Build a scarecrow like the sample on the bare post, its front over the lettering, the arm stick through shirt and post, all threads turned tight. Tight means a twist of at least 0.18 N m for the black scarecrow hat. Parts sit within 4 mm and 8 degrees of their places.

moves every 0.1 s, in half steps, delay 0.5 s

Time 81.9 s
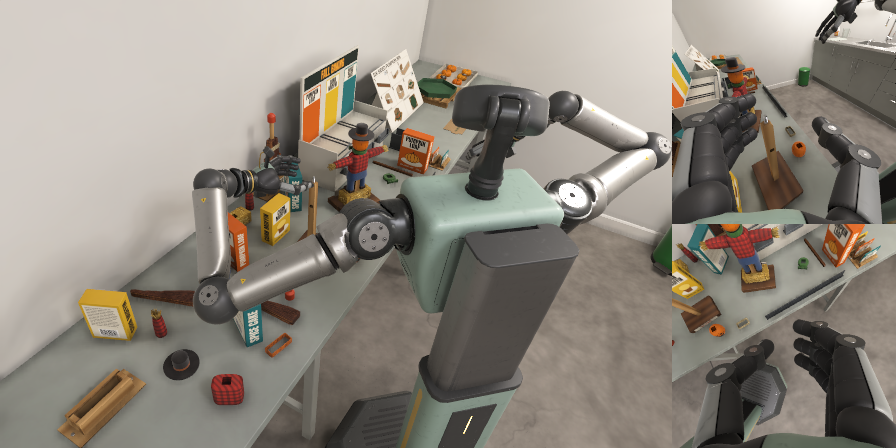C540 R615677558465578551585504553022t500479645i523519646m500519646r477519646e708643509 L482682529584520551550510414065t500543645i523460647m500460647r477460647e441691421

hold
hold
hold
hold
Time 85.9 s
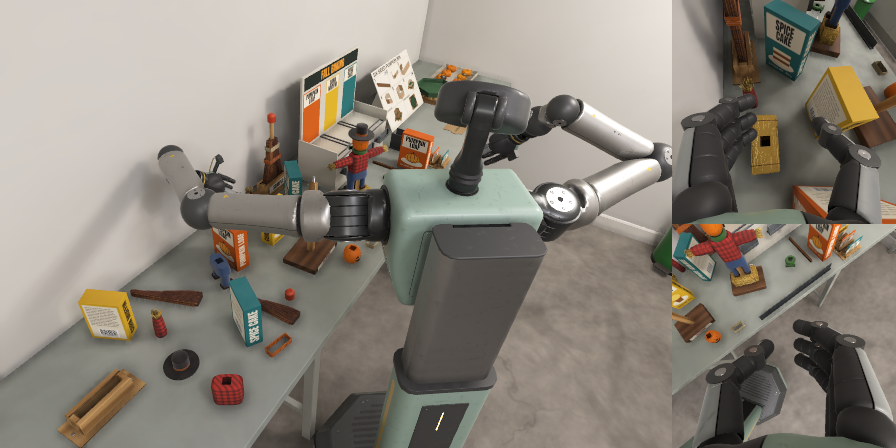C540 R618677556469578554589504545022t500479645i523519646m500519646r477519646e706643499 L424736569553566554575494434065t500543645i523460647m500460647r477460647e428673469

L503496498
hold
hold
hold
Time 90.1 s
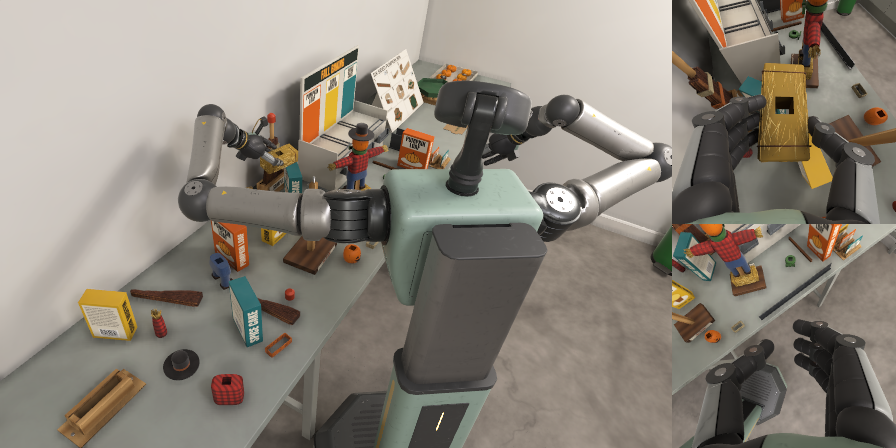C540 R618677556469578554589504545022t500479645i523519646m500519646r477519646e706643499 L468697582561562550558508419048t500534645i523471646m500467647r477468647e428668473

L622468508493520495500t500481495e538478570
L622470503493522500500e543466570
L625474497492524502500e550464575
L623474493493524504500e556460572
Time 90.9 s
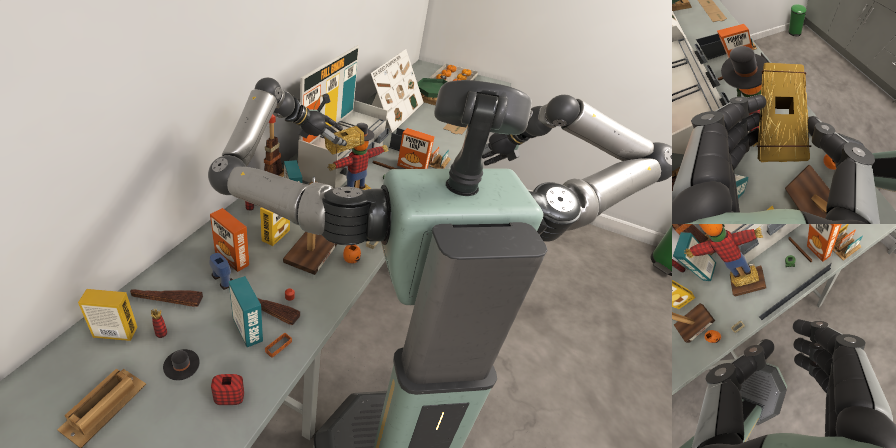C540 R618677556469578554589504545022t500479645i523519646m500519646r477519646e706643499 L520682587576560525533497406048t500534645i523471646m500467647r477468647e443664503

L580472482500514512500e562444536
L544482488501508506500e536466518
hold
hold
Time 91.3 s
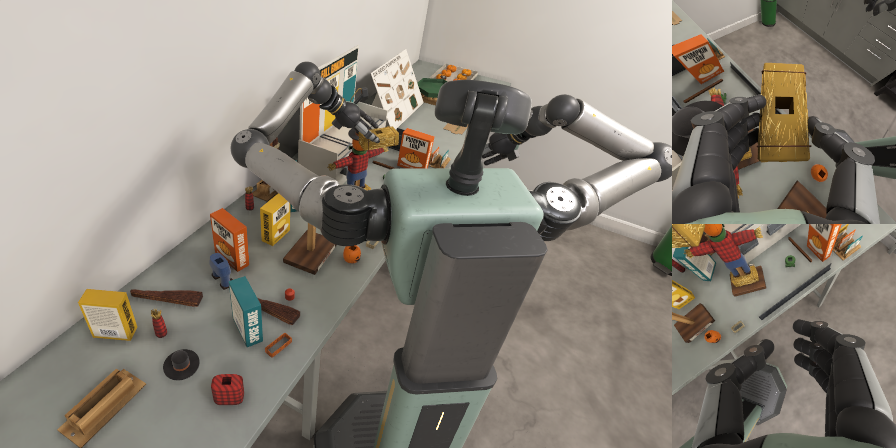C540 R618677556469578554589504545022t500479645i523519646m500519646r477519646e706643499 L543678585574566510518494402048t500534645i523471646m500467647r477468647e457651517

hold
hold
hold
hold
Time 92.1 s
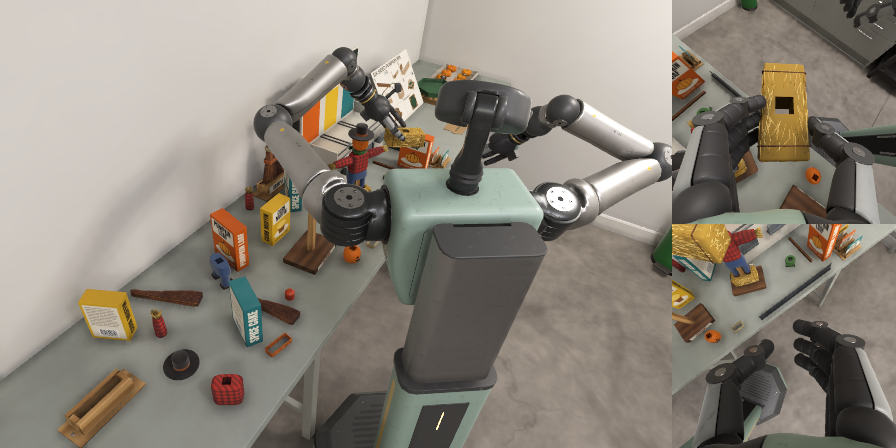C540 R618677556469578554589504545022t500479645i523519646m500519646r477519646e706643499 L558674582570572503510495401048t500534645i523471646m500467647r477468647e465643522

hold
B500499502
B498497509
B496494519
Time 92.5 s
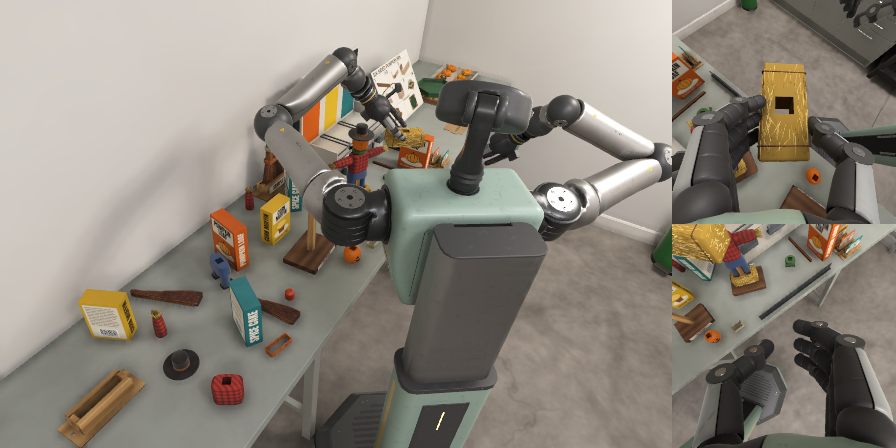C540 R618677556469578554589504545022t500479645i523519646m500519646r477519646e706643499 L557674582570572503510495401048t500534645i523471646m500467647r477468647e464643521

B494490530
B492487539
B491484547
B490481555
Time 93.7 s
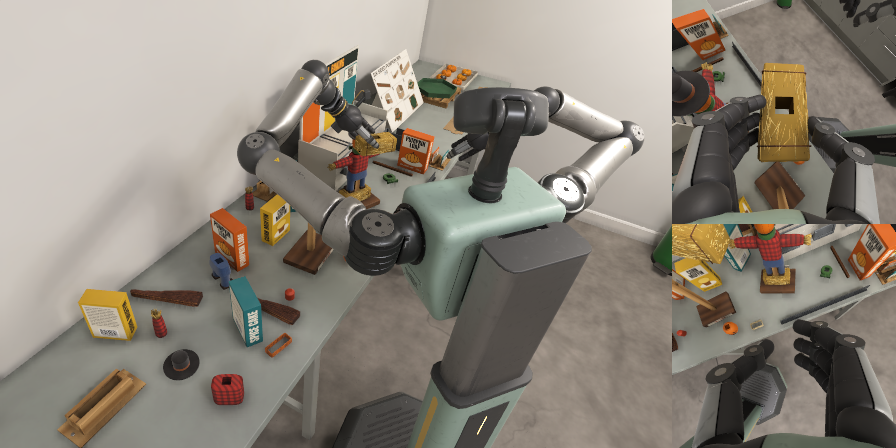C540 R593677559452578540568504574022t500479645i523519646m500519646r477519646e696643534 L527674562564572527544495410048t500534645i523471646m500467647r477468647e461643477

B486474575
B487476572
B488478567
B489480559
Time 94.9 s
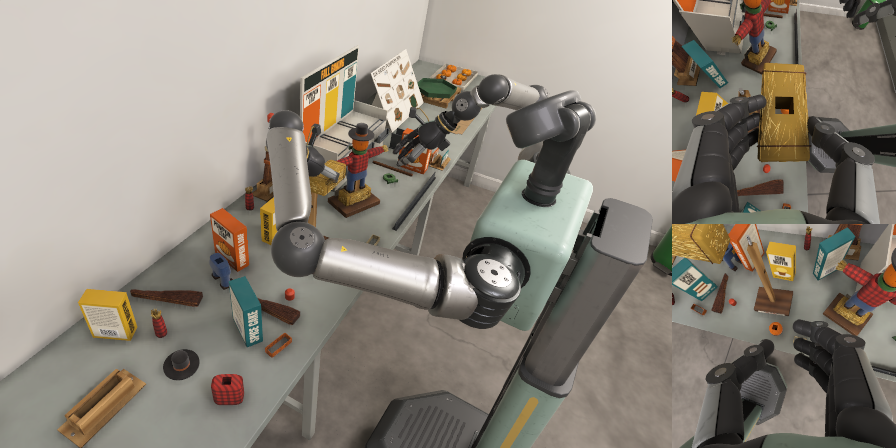C540 R555677546438578508517504598022t500479645i523519646m500519646r477519646e653643582 L498674513539572558585495448048t500534645i523471646m500467647r477468647e490643403

hold
hold
L505512497501500497500
L506526499
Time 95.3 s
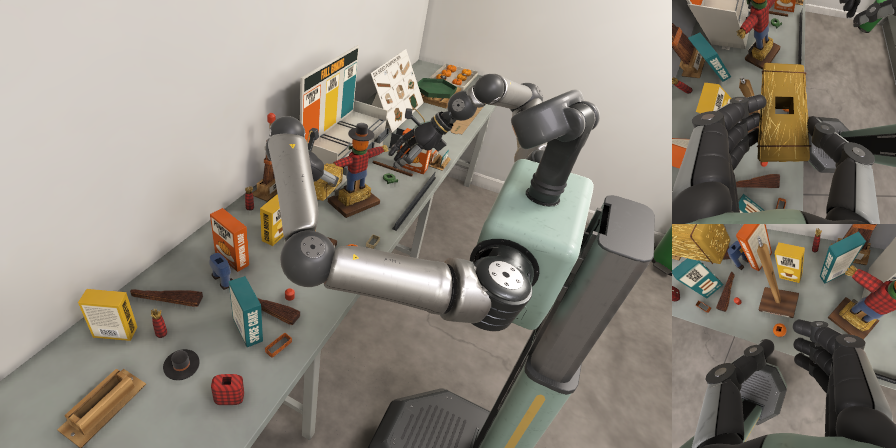C540 R553677545438578506515504599022t500479645i523519646m500519646r477519646e650643584 L497674511538572559587495451048t500534645i523471646m500467647r477468647e493643400

L501528495500498500500
L498522489
L499512491501498502500
L501502495t500481495i500506499m500514496
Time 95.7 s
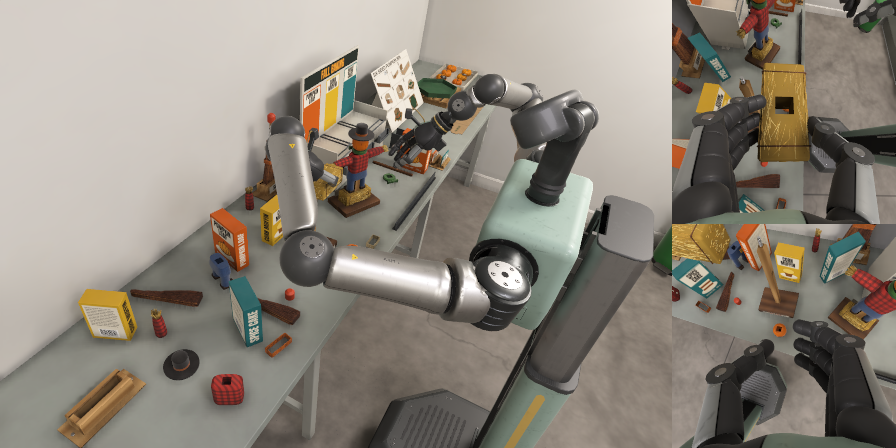C540 R553677545438578506515504599022t500479645i523519646m500519646r477519646e651643584 L498675511538571559587494450048t500534645i523471646m500467647r477468647e492644399

hold
hold
L501500497
hold
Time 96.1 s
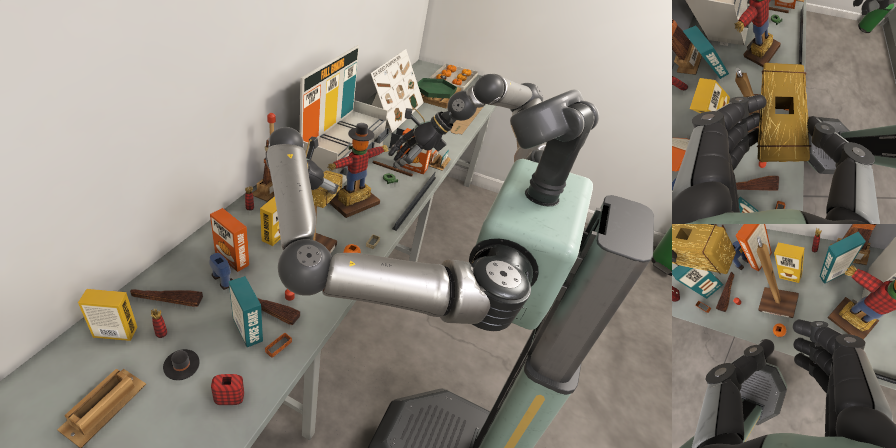C540 R553677545438578506515504599022t500479645i523519646m500519646r477519646e651643584 L497680510537571559587495452048t500534645i523471646m500467647r477468647e492648397

Lt500480495m500515496
hold
hold
hold
hold
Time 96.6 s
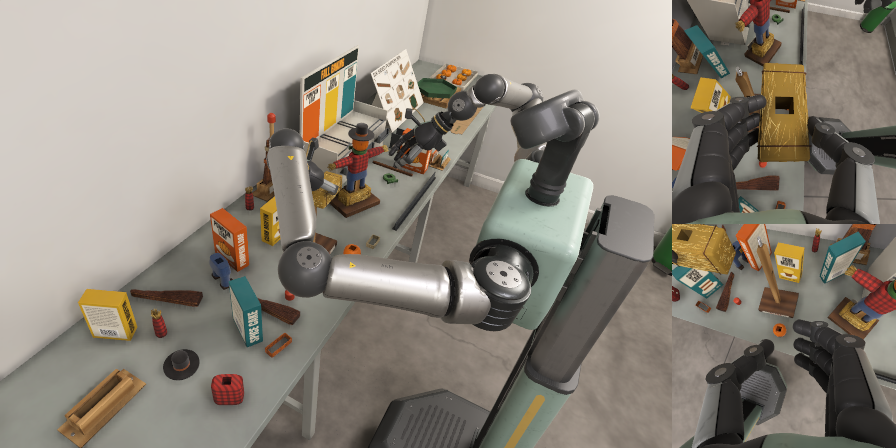C540 R553677545438578506515504599022t500479645i523519646m500519646r477519646e651643584 L497680510537571559587495452048t500534645i523471646m500467647r477468647e492648397

L500498496
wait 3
L492498530501500502500
L484498565504500502500
L482500584504500502500
L479500588504498502500
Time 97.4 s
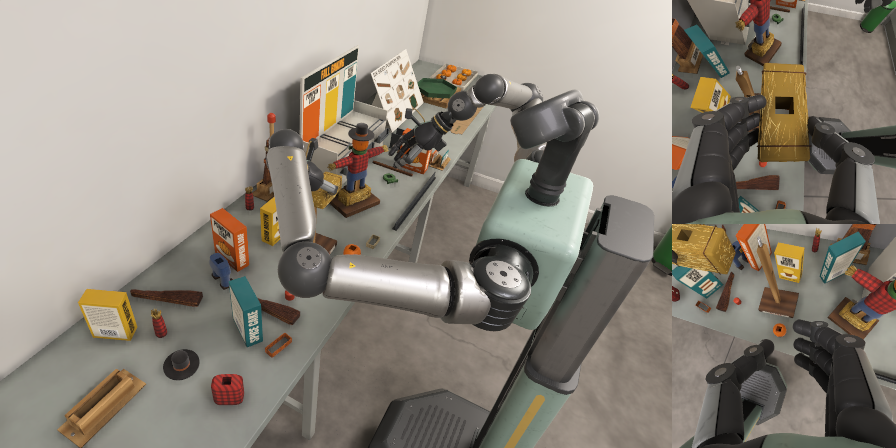C540 R553677545438578506515504599022t500479645i523519646m500519646r477519646e651643584 L497680509537571559587495452048t500534645i523471646m500467647r477468647e492648397

L479500584504498502500
L480506574
L488516546
L496526516
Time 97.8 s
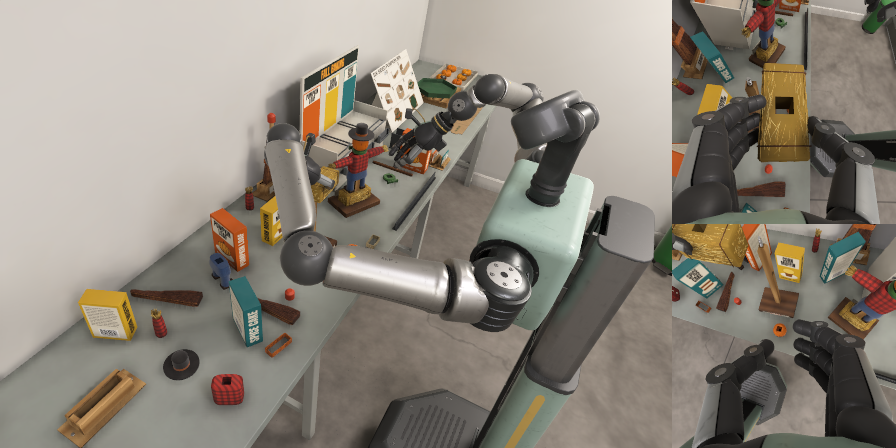C540 R553677545438578506515504599022t500479645i523519646m500519646r477519646e651643584 L494680521537571560587496451048t500534645i523471646m500467647r477468647e493646409

L499532498
L500528496
L502528496
L503528498e496514498
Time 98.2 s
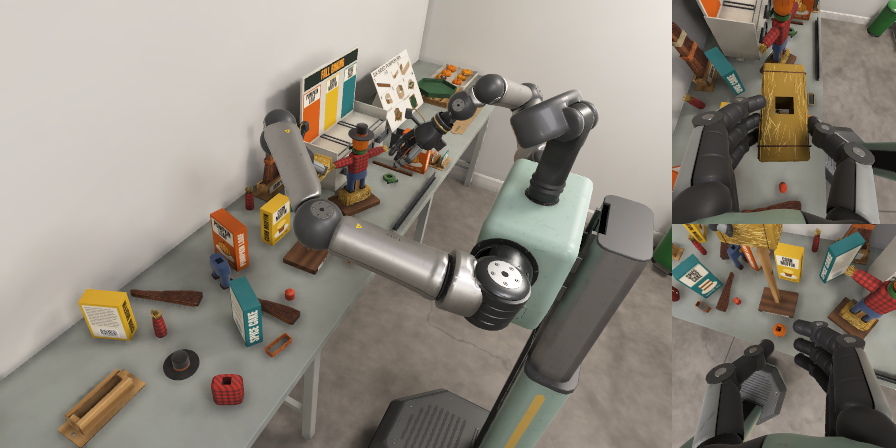C540 R553677545438578506515504599022t500479645i523519646m500519646r477519646e651643584 L490682537536570561588497452048t500534645i523471646m500467647r477468647e498643426

L502542496e495520496
L501560495e496534498
L501584495e496546498
L501602495
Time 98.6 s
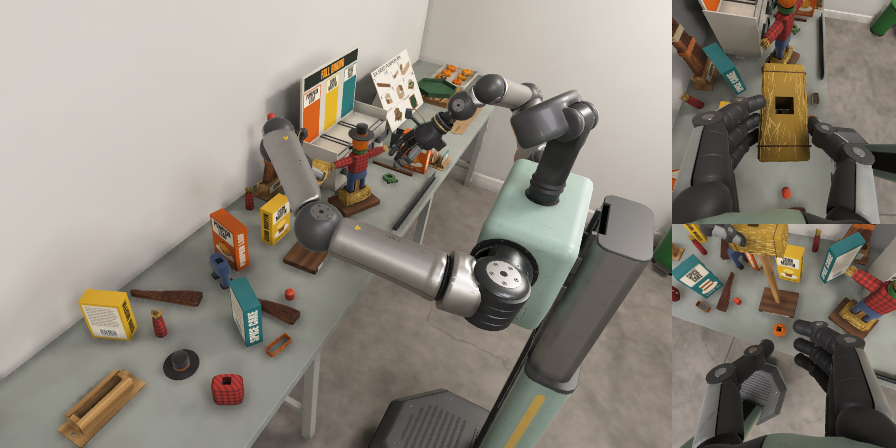C540 R553677545438578506515504599022t500479645i523519646m500519646r477519646e651643584 L489690538536570562588498452048t500534645i523471646m500467647r477468647e497648425

L502608496
L502610496
L502610496
L502608496
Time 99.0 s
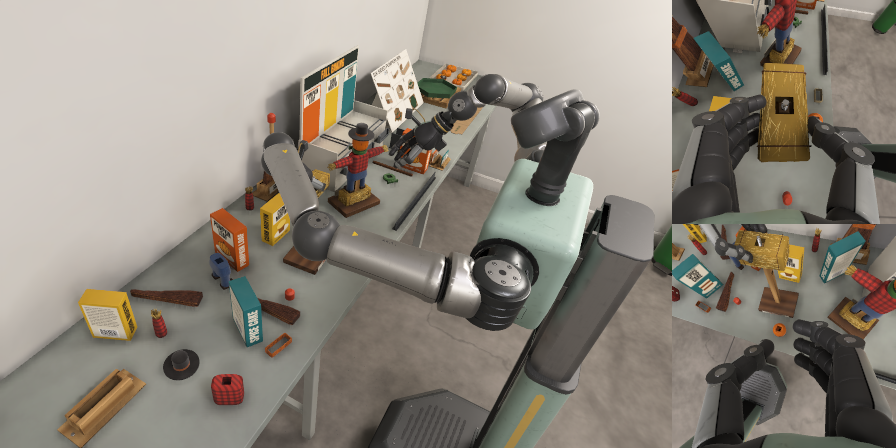C540 R553677545438578506515504599022t500479645i523519646m500519646r477519646e651643584 L489705538536570562588497452048t500534645i523471646m500467647r477468647e496654424

L501606495
L501604495
L502588496e518538522
L502570496
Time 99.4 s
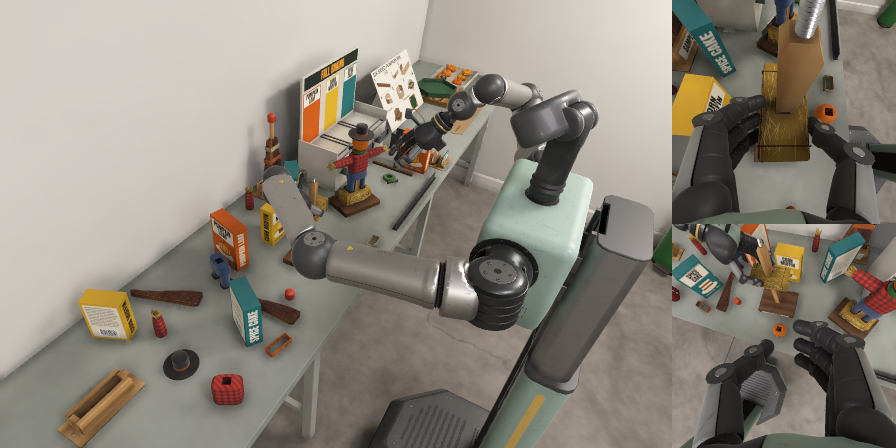C540 R553677545438578506515504599022t500479645i523519646m500519646r477519646e651643584 L489730538536570562588497452048t500534645i523471646m500467647r477468647e497668425

L501546497501500502500
L500530496
L502512496
L502504496
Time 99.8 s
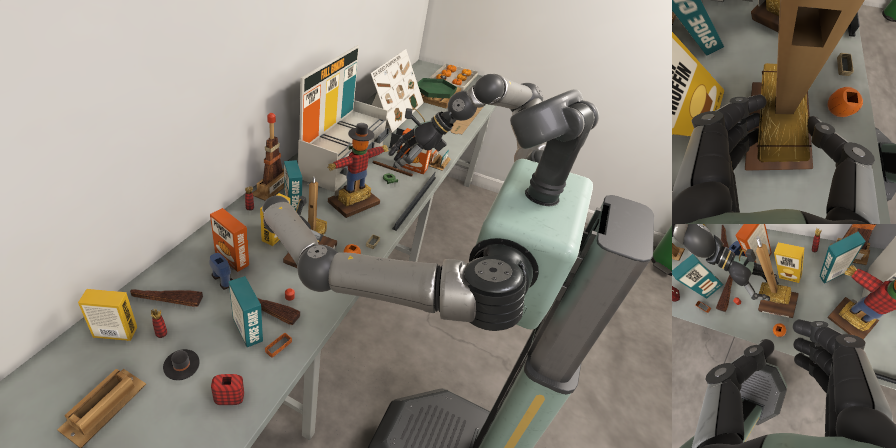C540 R553677545438578506515504599022t500479645i523519646m500519646r477519646e651643584 L489751538536570562588497452048t500534645i523471646m500467647r477468647e500678428

hold
hold
Lt500489498i500503500m500508499r500507499
Lt500499500i500500501m500500501r500500501
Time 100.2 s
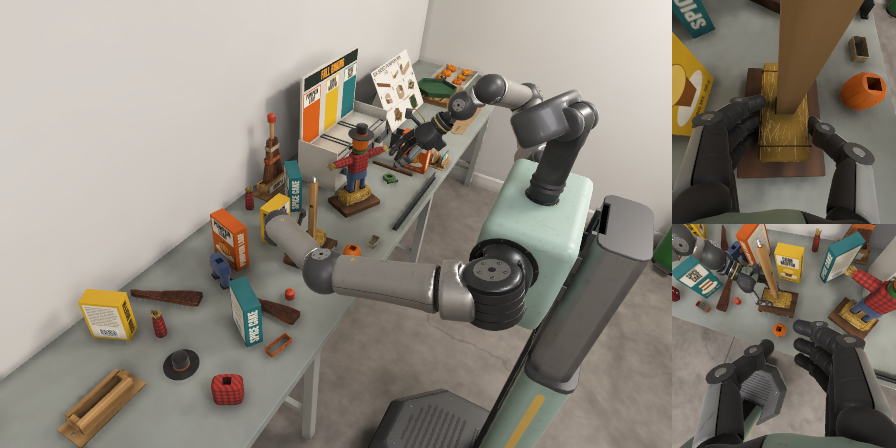C540 R554677545438578506515504599022t500479645i523519646m500519646r477519646e651643584 L489756538535570563588499452048t500534645i523471646m500468646r477468647e502682430

L502502496t500501500i500499500m500499500r500499500
hold
Lt500501500i500498500m500499500r500499500
Li500497500m500499500r500499500
Lt500504500i500492501m500495500r500495500
L500498493t500509500i500484501m500492500r500492500
L493482481t500508500i500483501
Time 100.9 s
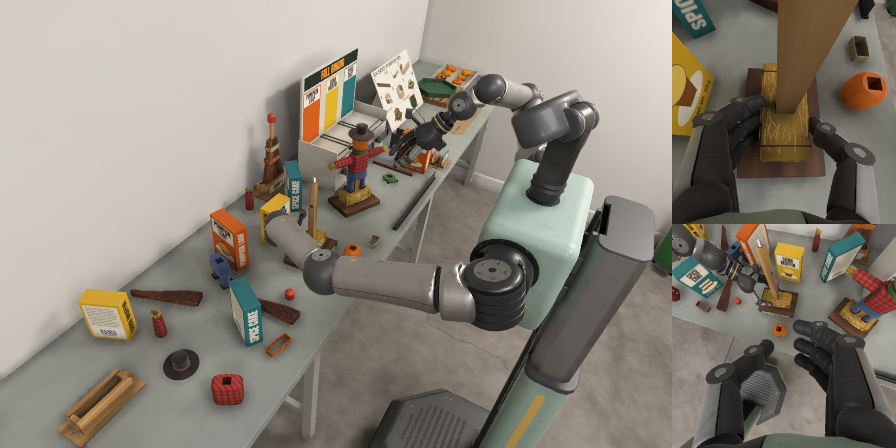C540 R553677545438578506515504599022t500479645i523519646m500519646r477519646e651643584 L489756538535570563588499452052t500536645i523472646m500466647r477466647e502682430

L485460470t500499500i500495500m500502500r500501500
L474450459500498500500i500504500
L465450456500492500500i500507500
L446460446499472503500e475492422
L427470443501450506500e481508391
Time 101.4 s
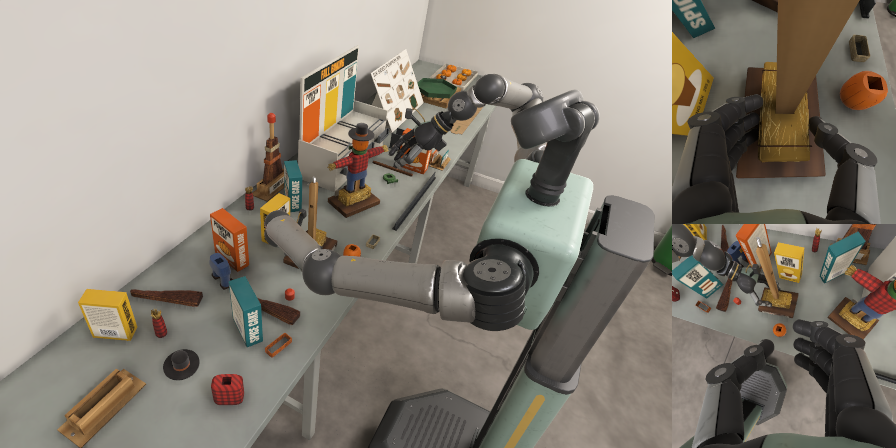C540 R553678545438578506515504599022t500479645i523519646m500519646r477519646e651643584 L489755537535570562588498452064t500542645i523459647m500460647r477460647e501681428

L422476441502436511500e489518389
L424476445502430511500e497518407
L430478451502430511500e507528429
L432480454503430512500e515544450
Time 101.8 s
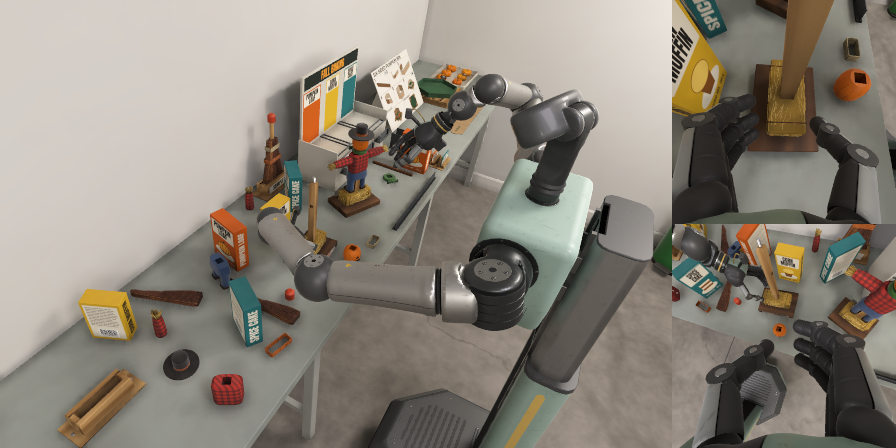C540 R553677545438578506515504599022t500479645i523519646m500519646r477519646e651643584 L482746529531570564590499457057t500539645i523462647m500463647r477463647e496678415

L430484455503428512500e521558472
L426486455503428512500e524562493
L418490455502432511500e526562513
L416496459502438511500e527558526
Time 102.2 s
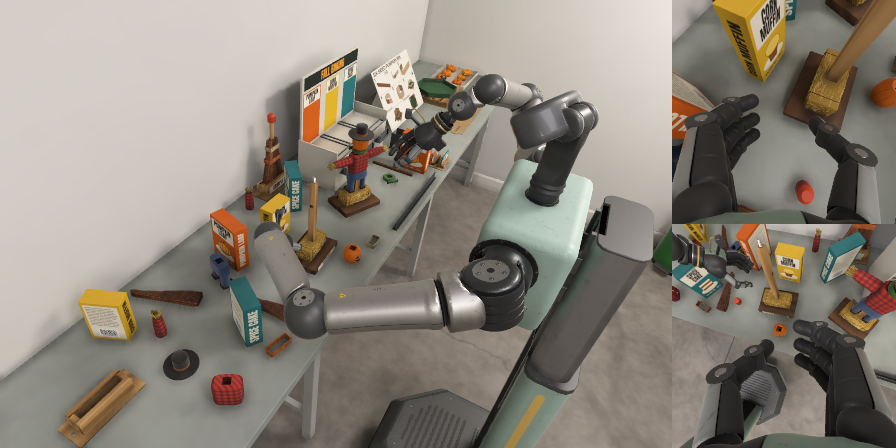C540 R553677545438578506515504599022t500479645i523519646m500519646r477519646e651643584 L464741517494571571600505504056t500538645i523463647m500464647r477464647e495682394

L428508468500456507500e523550528
L447516480499476505500e520538526
L472514491499490503500e513524515
L491504496
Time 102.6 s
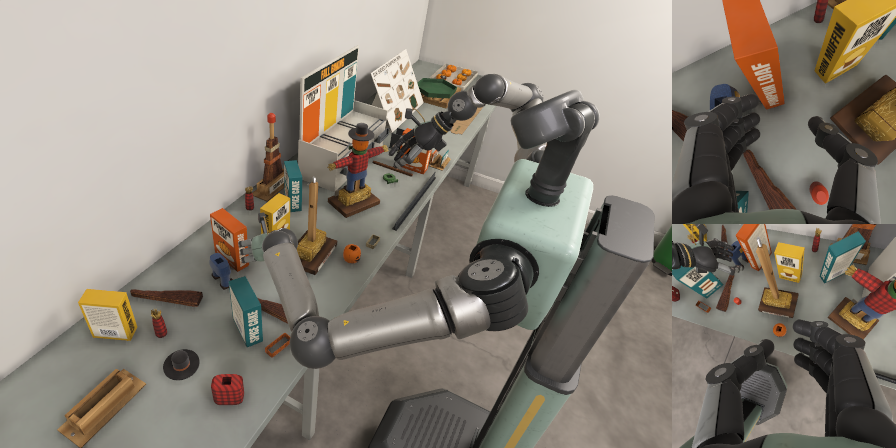C540 R553677545438578506515504599022t500479645i523519646m500519646r477519646e651643584 L448738506453567558583512554056t500538645i523463647m500464647r477464647e500694390

hold
hold
hold
hold
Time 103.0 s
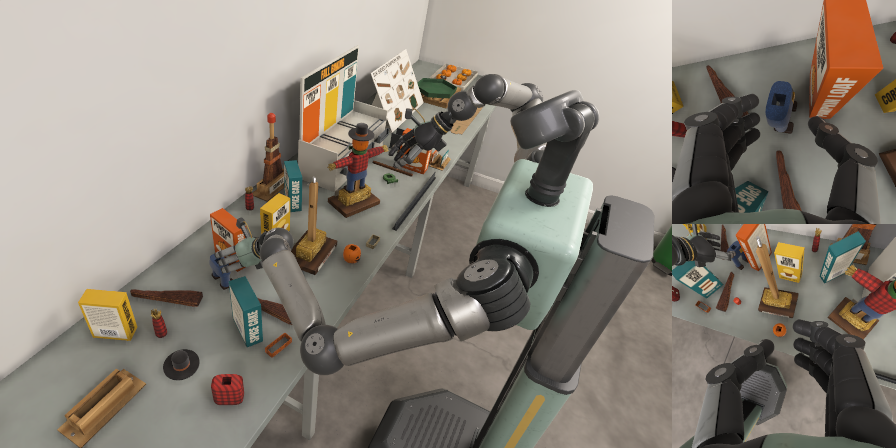C540 R553677545438578506515504599022t500479645i523519646m500519646r477519646e651643584 L433739500437565542565515575056t500538645i523463647m500464647r477464647e504703394

hold
L493512504e505508513
L484528509e511520523
L480542514500498500500e518528531
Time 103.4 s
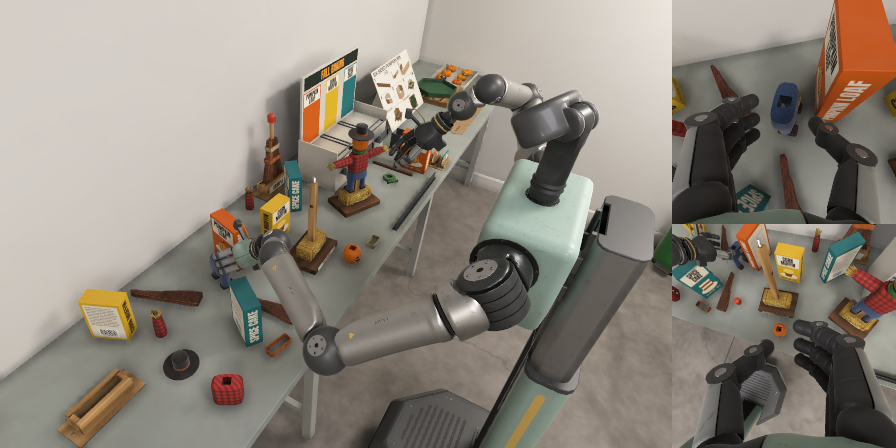C540 R553677545438578506515504599022t500479645i523519646m500519646r477519646e651643584 L432740500436565542564515575056t500538645i523463647m500464647r477464647e504703394

L479546515t500498500i500502500m500502500r500502500e516522532
L481546511t500495500i500506500m500506500r500506500
L483538507t500492500i500509500m500509500r500509500
L491520505t500489500i500511500m500505500r500506500
Lt500495500i500506500m500506500r500506500
Lt500495500i500505500m500505500r500505500
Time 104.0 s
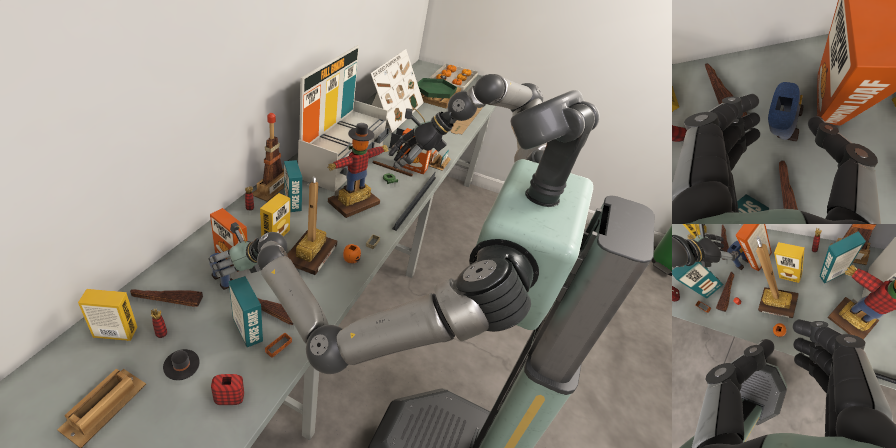C540 R553677545438578506515504599022t500479645i523519646m500519646r477519646e651643584 L428748503436565541564515576056t500538645i523463647m500464647r477464647e507707400

Lt500496499i500503499m500504499r500503499
Lt500486496i500507498m500507498r500507498
Lt500478492i500511496m500512496r500510496
Li500510497m500511497r500509497
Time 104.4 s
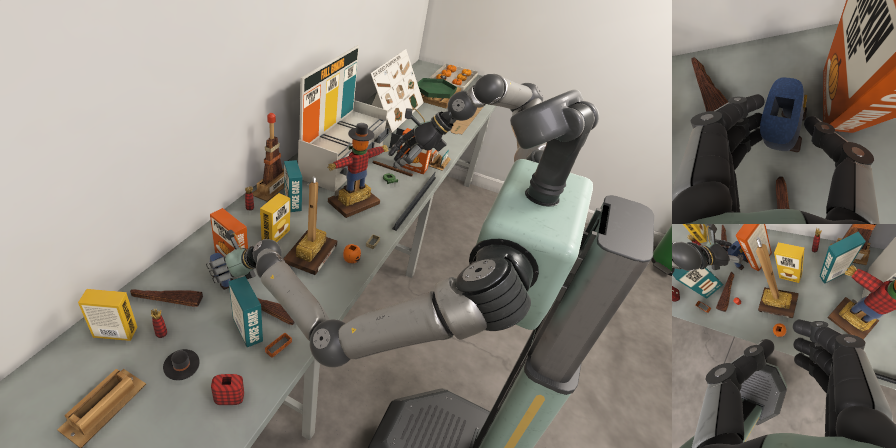C540 R553677545438578506515504599022t500479645i523519646m500519646r477519646e651643584 L425754504436565541564515576042t500531645i523472647m500471647r477471647e508708403

L501498497t500480493i500511497m500513497
L501494497t500481494r500506499
L502472496
L504442495500504500500
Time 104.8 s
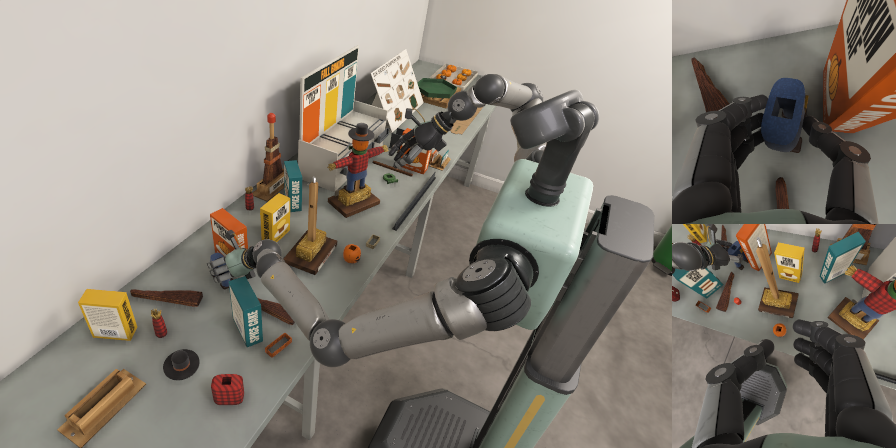C540 R553677545438578506515504599022t500479645i523519646m500519646r477519646e651643584 L426754504436565541564515576039t500529645i523474647m500472647r477476646e508708403

L511412487500512500500e485480479
L520394479502520499500e482474469
L528386472502528499500e480470465
L533386469500534500500e479466468
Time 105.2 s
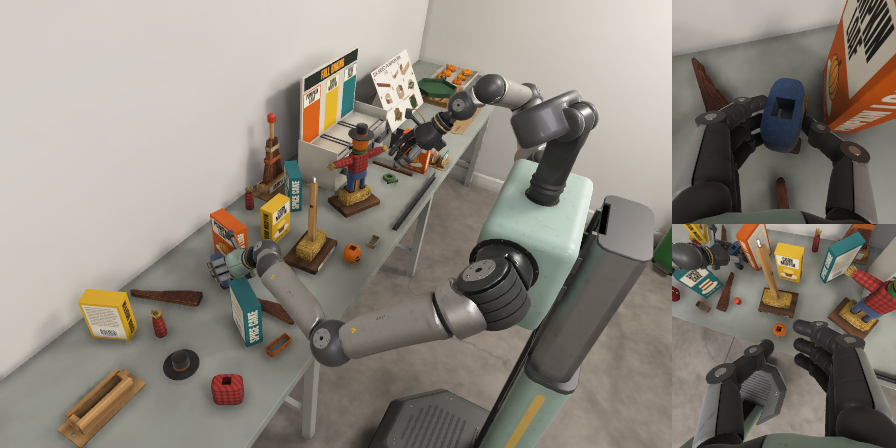C540 R553677545438578506515504599022t500479645i523519646m500519646r477519646e651643584 L426753504436565541564515576038t500528644i523474646m500472646r477477646e507708402

L535386468500538500500e478458474
L538386469499542498500
L541386471499544498500
L544388477501544497500e472436491
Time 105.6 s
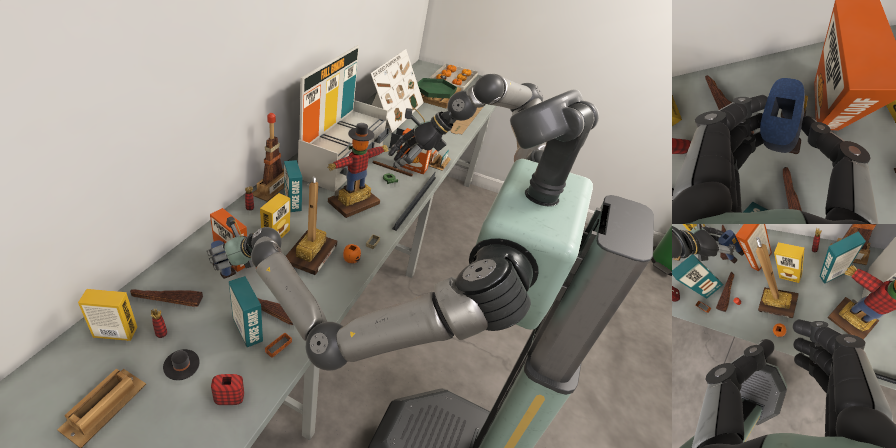C540 R553677545438578506515504599022t500479645i523519646m500519646r477519646e651643584 L430731501442564550574515566038t500528644i523474646m500472646r477477646e504703395

L545386486501544497500e468412484
L547386493501546497500e468392481
L549390509499544498500e474384494
L549398529500542500500e479382515
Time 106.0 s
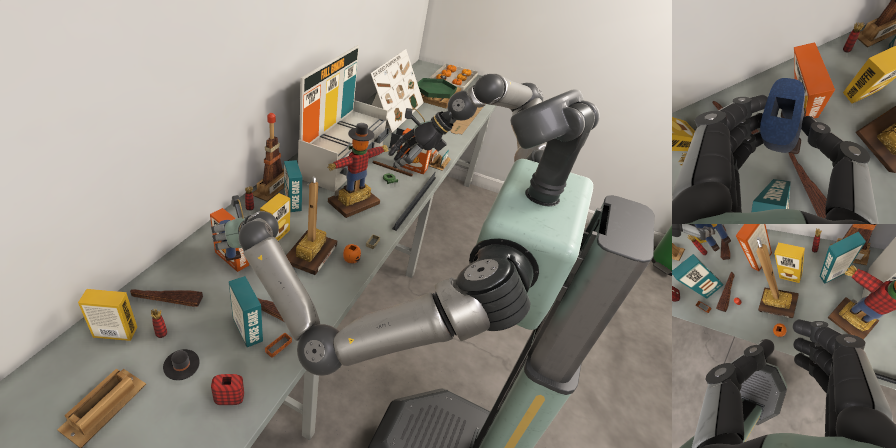C540 R553677545438578506515504599022t500479645i523519646m500519646r477519646e651643584 L437710496456564563588516545038t500528644i523474646m500472646r477477646e499694390

L544416560502540499500e484386540
L539440586502538499500e497394567
L530472603500532500500e502422591
L525494606500528500500e510448610
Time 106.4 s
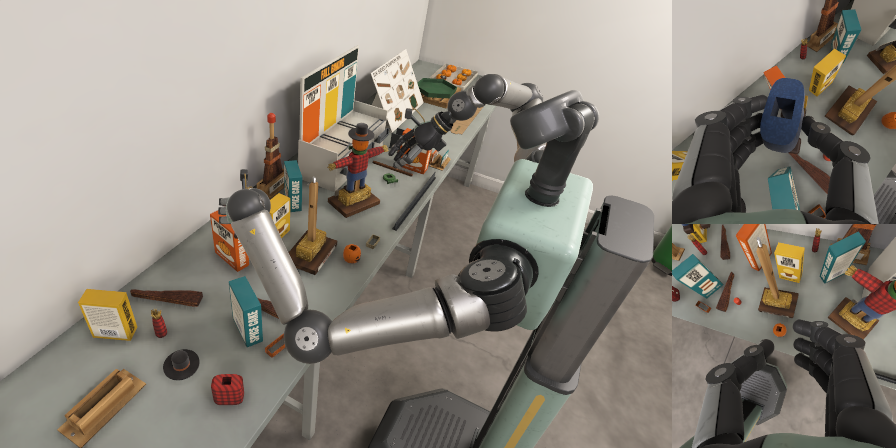C540 R553677545438578506515504599022t500479645i523519646m500519646r477519646e651643584 L447686494479564574598515514038t500528644i523474646m500472646r477477646e493673386

L531506589500518500500
L535510561500508500500
L525504527
hold
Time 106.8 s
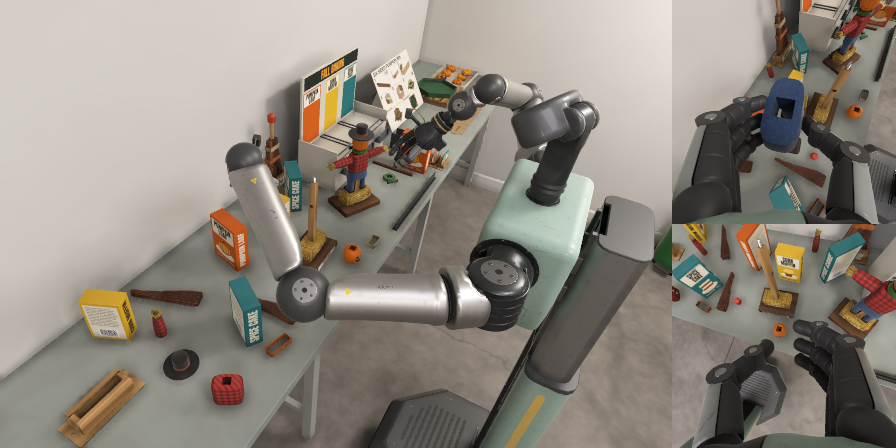C540 R553678545438578506515504599022t500479645i523519646m500519646r477519646e650644584 L457671509502565576598515485038t500528644i523474646m500472646r477477646e492651399

L501498495
hold
hold
hold
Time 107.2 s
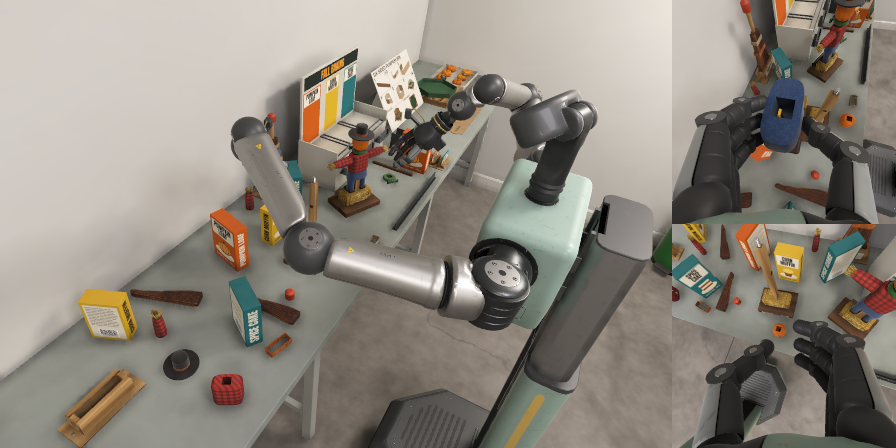C540 R553678545438578506515504599022t500479645i523519646m500519646r477519646e651643584 L463672527511565575595515474038t500528644i523474646m500472646r477477646e493648412

hold
hold
hold
L501498497
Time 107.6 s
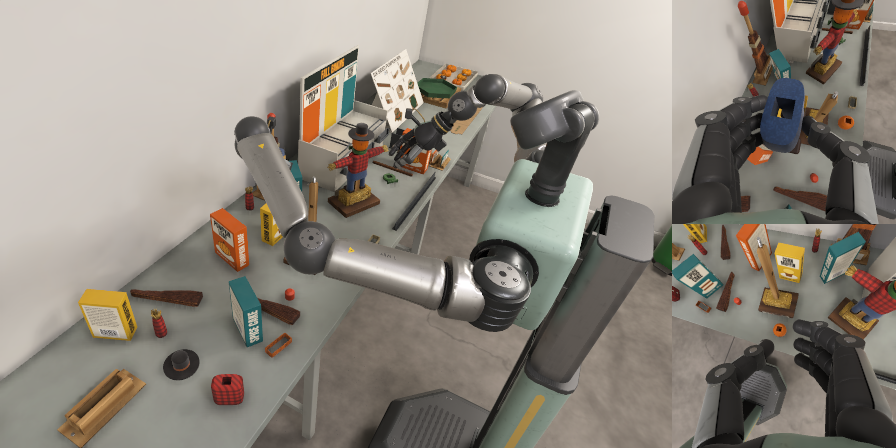C540 R553677545438578506515504599022t500479645i523519646m500519646r477519646e651643584 L463672527510565575595515474038t500528644i523474646m500472646r477477646e493648412

L516498504
L547498517
L570498524
L580496530500500500500
L581498532
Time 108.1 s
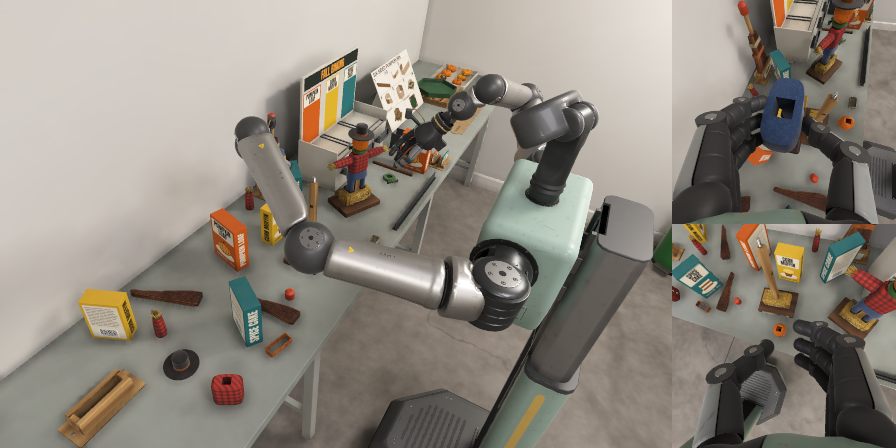C540 R553677545438578506515504599022t500479645i523519646m500519646r477519646e651643584 L463672527510565575596515474038t500528644i523474646m500472646r477477646e493648412

L581500532499500498500
L571512526
L551530517e501520509
L527548507
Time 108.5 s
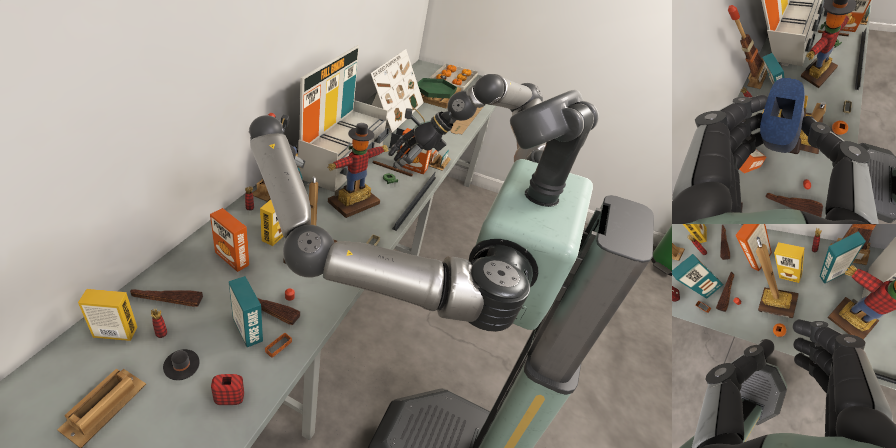C540 R553677545438578506515504599022t500479645i523519646m500519646r477519646e651643584 L478672533510565575595515474038t500528644i523474646m500472646r477477646e493652413

L509558499
L501564495
L500556496
L502548496
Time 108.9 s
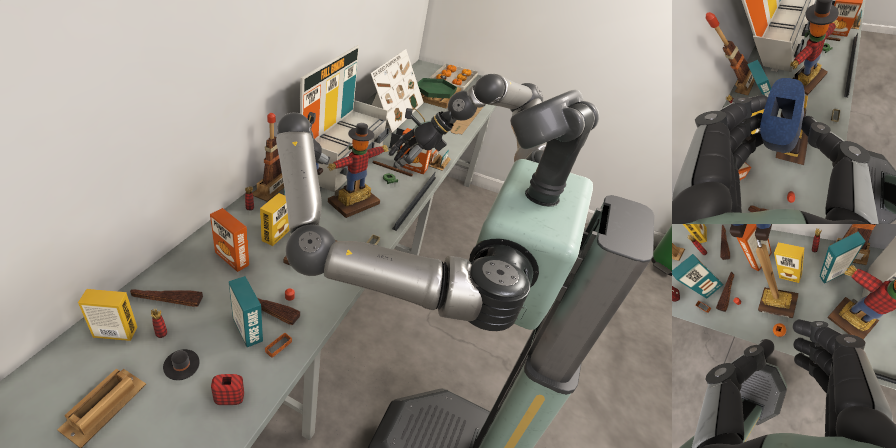C540 R553677545438578506515504599022t500479645i523519646m500519646r477519646e651643584 L490676539511566575596514474038t500528644i523474646m500472646r477477646e494655417

L503534498
L502526496
L502528496
L501542497
